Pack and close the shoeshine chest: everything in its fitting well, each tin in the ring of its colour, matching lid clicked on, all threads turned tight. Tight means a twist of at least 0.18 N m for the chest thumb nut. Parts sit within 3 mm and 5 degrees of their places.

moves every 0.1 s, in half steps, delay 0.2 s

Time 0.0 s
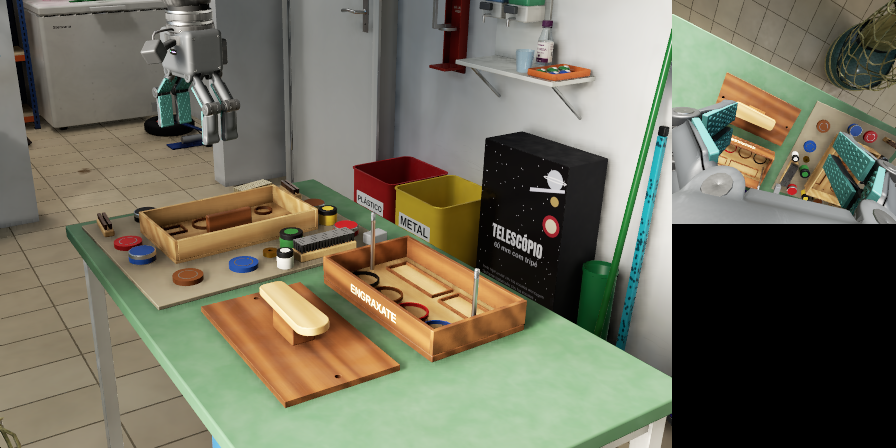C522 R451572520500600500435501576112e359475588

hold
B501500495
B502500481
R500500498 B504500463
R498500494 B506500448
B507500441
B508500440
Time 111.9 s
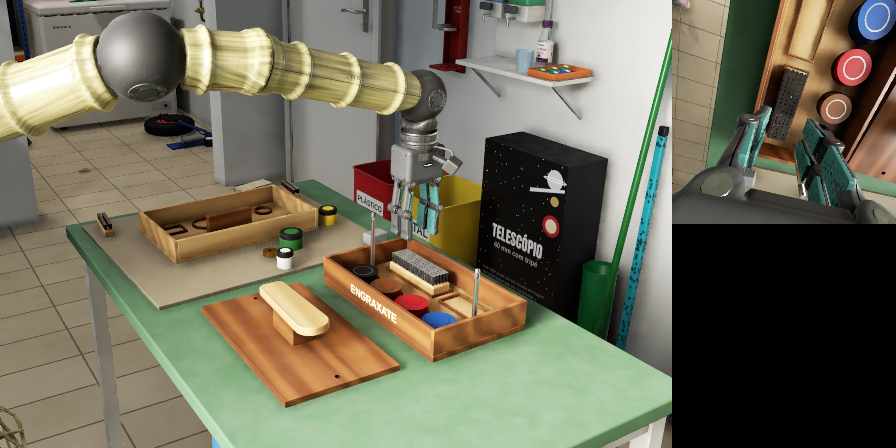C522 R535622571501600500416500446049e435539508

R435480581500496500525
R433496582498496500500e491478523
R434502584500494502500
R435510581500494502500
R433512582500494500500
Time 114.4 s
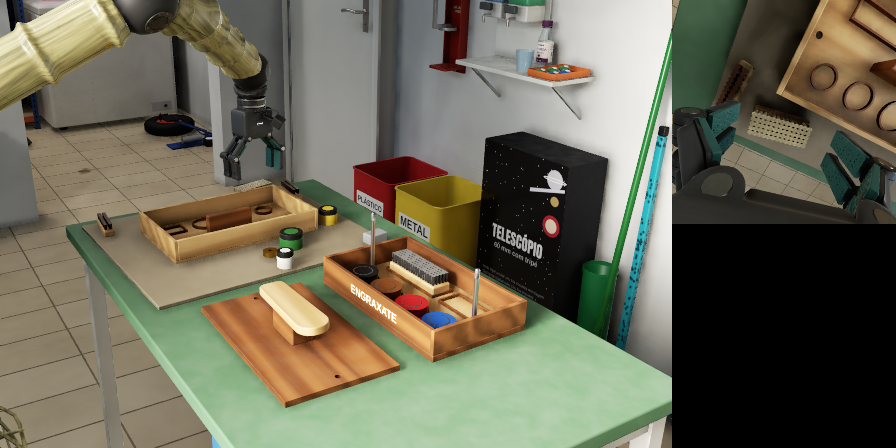C522 R453636675500600500428500431107e423529571

hold
hold
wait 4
R504516499
R506534501
R504550501
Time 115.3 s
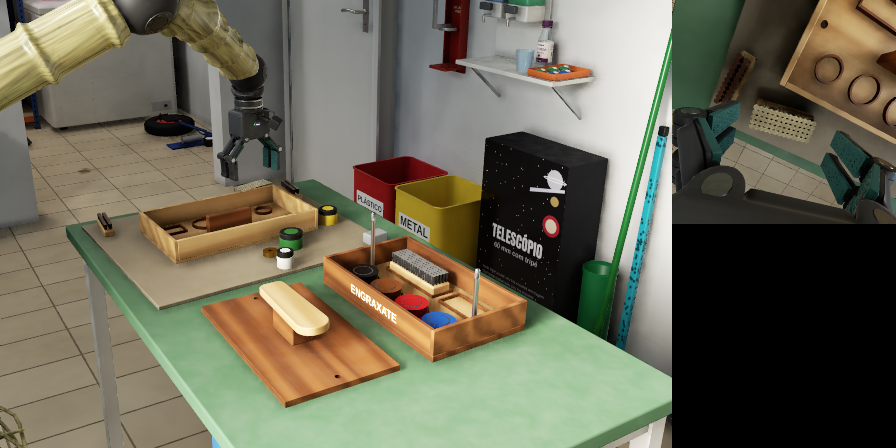C522 R452637676500600500428500431107e423530571

R500552502
R498540500e510524506
R500524500
R500510500
hold
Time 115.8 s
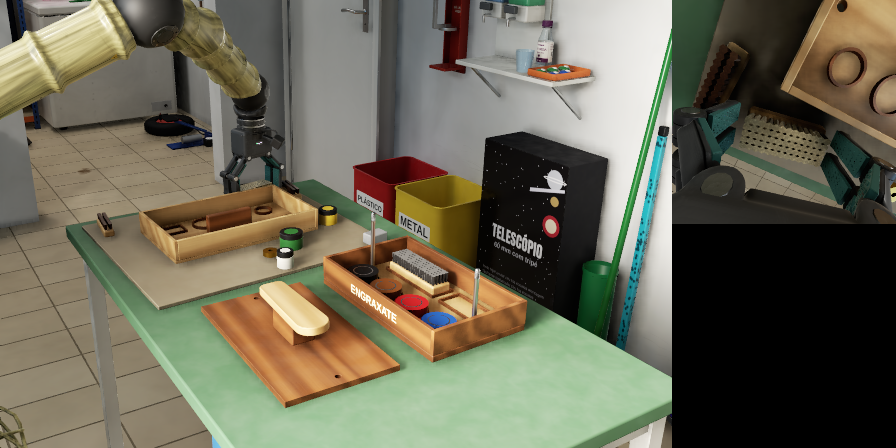C522 R453649676500600500428500431107e425537573

R498500500
R500500500500500500480
hold
hold
hold
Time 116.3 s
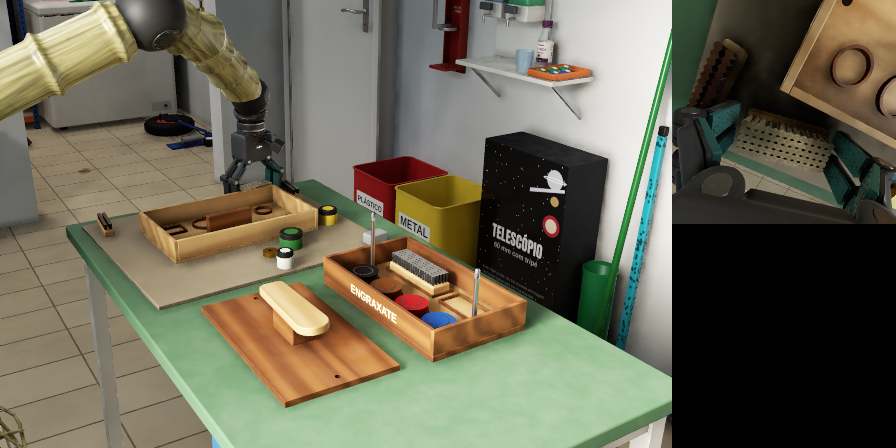C522 R453650676500600500428500431098e425537574

hold
hold
R500482500500500500490
R500462500
R500436498
R505420495
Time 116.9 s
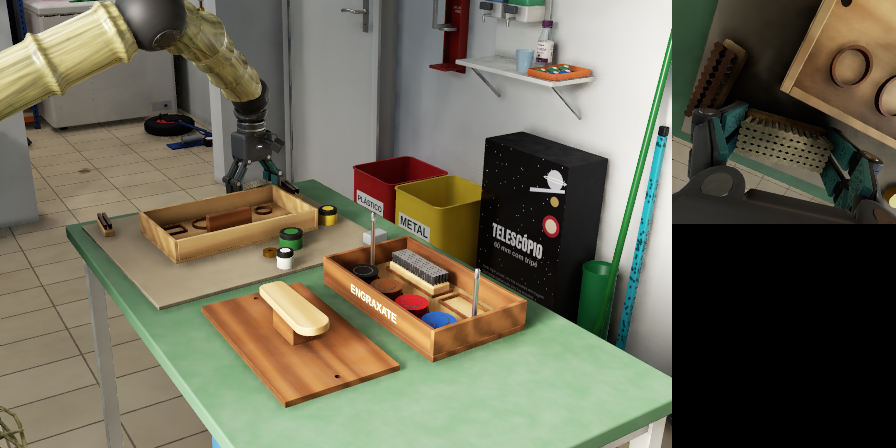C522 R453647676500600500428500431094e425535573

R519422475500504500500e497466462
R536434452500506500500
R553450430500510502500
R561460419500516502500
R562472415498522500500e512484431
